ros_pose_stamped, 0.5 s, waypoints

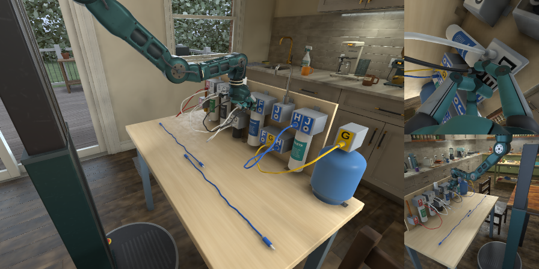R 677 -81 244, 65 0 -76, 76 0 65, 22, tips 0 29 107, 12 7 151, -12 7 151. Base. Camera 7 -735 579, 47 75 -46, 85 -53 0
pose: {position: {x: 0.6765, y: -0.0806, z: 0.2438}, orientation: {x: 0.666, y: 0.662, z: 0.243, w: 0.244}}
gripper: {position: 0.0221}
thumb: {thumb_x: 0.0000, thumb_y: 0.0292, thumb_z: 0.1068}
index: {index_x: 0.0125, index_y: 0.0072, index_z: 0.1513}
middle: {middle_x: -0.0125, middle_y: 0.0072, middle_z: 0.1515}
base: {forward: 0.0000, left: 0.0000, turn_left: 0.000}

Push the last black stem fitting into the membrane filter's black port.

pose: {position: {x: 0.6837, y: -0.0802, z: 0.2457}, orientation: {x: 0.665, y: 0.663, z: 0.243, w: 0.243}}
gripper: {position: 0.0184}
index: {index_x: -0.0099, index_y: -0.0054, index_z: 0.1348}
middle: {middle_x: 0.0103, middle_y: -0.0066, middle_z: 0.1347}
base: {forward: 0.0001, left: 0.0000, turn_left: 0.000}
